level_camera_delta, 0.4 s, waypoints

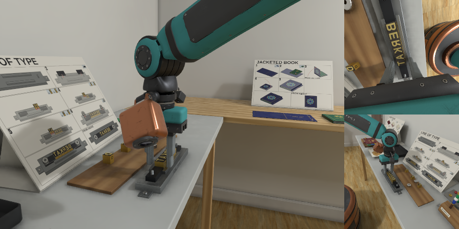R -24 221 517, 1 100 0, 95 -1 -30, 36. Camera 262, 0 22 98, 100 -1 0

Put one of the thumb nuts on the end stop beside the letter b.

R488468565500481501500
